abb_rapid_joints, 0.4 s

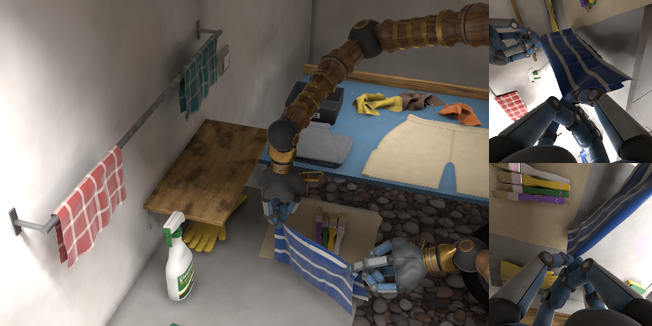R joints 29 70 -108 98 67 -76 13, 606 -34 1075, 0 0 -100, 47 88 0, 0, tips 0 -3 174, -25 0 111, 8 13 180, 18 0 144. L joints -19 -45 -21 123 -80 -42 110, 372 92 1070, 91 7 -41, -31 -56 -77, 0, tips 0 5 175, -27 0 110, 0 -13 180, 12 0 139. Torso joints 665. Base. Camera 279 1205 2206, 27 -76 -59, -95 -32 -1
T_ROB_R: MoveAbsJ [28.9,69.7,-108.2,97.6,66.6,-75.6,13.1], vmax, fine, tool0;
T_ROB_R: g_MoveTo 0.0;
T_ROB_R: Set_thumb [0.0,-3.2,173.6];
T_ROB_R: Set_index [-25.2,0.0,111.0];
T_ROB_R: Set_middle [8.2,12.5,180.3];
T_ROB_R: Set_ring [17.7,0.1,144.2];
T_ROB_L: MoveAbsJ [-19.0,-45.2,-21.1,122.6,-79.9,-41.8,110.4], vmax, fine, tool0;
T_ROB_L: g_MoveTo 0.0;
T_ROB_L: Set_thumb [0.0,4.7,174.7];
T_ROB_L: Set_index [-27.0,-0.1,109.8];
T_ROB_L: Set_middle [0.3,-13.5,180.1];
T_ROB_L: Set_ring [12.4,0.2,139.4];
Set_torso [665.1];
Set_base [0.0,0.0,0.0];

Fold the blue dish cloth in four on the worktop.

T_ROB_R: MoveAbsJ [28.6,70.0,-108.8,97.1,66.9,-74.8,13.1], vmax, fine, tool0;
T_ROB_R: Set_thumb [0.0,-1.7,172.6];
T_ROB_R: Set_index [-26.1,0.0,114.3];
T_ROB_R: Set_middle [6.9,8.6,178.4];
T_ROB_R: Set_ring [25.7,0.1,133.9];
T_ROB_L: MoveAbsJ [-19.0,-44.9,-20.9,121.9,-80.1,-41.6,111.1], vmax, fine, tool0;
T_ROB_L: Set_thumb [0.0,1.4,172.6];
T_ROB_L: Set_index [-26.2,-0.2,114.3];
T_ROB_L: Set_middle [0.0,-5.9,176.2];
T_ROB_L: Set_ring [17.8,0.2,128.9];
Set_base [0.1,0.2,0.0];
